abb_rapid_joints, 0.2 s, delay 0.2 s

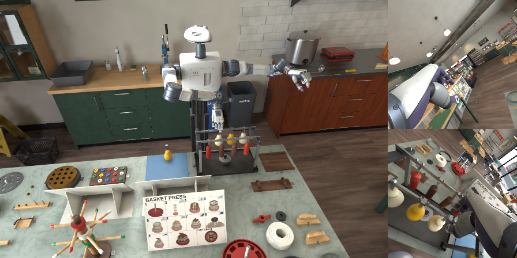R joints 96 0 -110 116 54 -88 122, 399 86 285, -1 -1 -100, 100 1 -1, 17, tips 16 24 124, 15 69 125, 6 44 71, -10 41 64, -22 40 58. L joints 138 107 -109 123 -142 50 -133, 498 540 619, 72 26 -64, -60 -22 -77, 17, tips 15 -24 124, 15 -69 126, 7 -43 74, -10 -40 66, -22 -39 60. Torso joints 888. Base. Camera 1625 -167 1274, -78 5 -62, 9 100 -3
T_ROB_R: MoveAbsJ [95.9,-0.4,-110.4,116.0,54.1,-87.9,121.9], vmax, fine, tool0;
T_ROB_R: g_MoveTo 17.5;
T_ROB_R: Set_thumb [15.5,24.1,124.0];
T_ROB_R: Set_index [15.4,69.1,125.3];
T_ROB_R: Set_middle [6.2,44.1,71.5];
T_ROB_R: Set_ring [-9.9,40.9,63.6];
T_ROB_R: Set_little [-22.0,39.5,57.6];
T_ROB_L: MoveAbsJ [138.3,106.6,-109.5,123.1,-142.0,50.3,-133.3], vmax, fine, tool0;
T_ROB_L: g_MoveTo 17.1;
T_ROB_L: Set_thumb [14.8,-24.1,124.1];
T_ROB_L: Set_index [14.9,-69.2,125.6];
T_ROB_L: Set_middle [6.5,-43.1,73.9];
T_ROB_L: Set_ring [-10.1,-40.1,66.0];
T_ROB_L: Set_little [-21.6,-38.8,59.8];
Set_torso [887.9];
Set_base [0.0,0.0,0.0];

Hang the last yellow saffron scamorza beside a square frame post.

T_ROB_R: MoveAbsJ [98.5,1.2,-108.4,118.2,55.2,-87.2,119.9], vmax, fine, tool0;
T_ROB_R: g_MoveTo 17.8;
T_ROB_R: Set_thumb [15.7,23.7,124.1];
T_ROB_R: Set_index [15.4,69.2,125.3];
T_ROB_R: Set_middle [6.1,43.8,74.4];
T_ROB_R: Set_ring [-9.9,40.9,65.5];
T_ROB_R: Set_little [-21.0,39.2,58.8];
T_ROB_L: MoveAbsJ [138.2,106.9,-109.7,123.3,-142.3,50.1,-133.1], vmax, fine, tool0;
T_ROB_L: g_MoveTo 17.0;
T_ROB_L: Set_thumb [14.7,-24.2,124.1];
T_ROB_L: Set_index [15.6,-69.6,125.6];
T_ROB_L: Set_middle [6.5,-43.3,74.2];
T_ROB_L: Set_ring [-10.1,-40.1,66.1];
T_ROB_L: Set_little [-20.6,-38.9,59.1];
Set_torso [890.3];
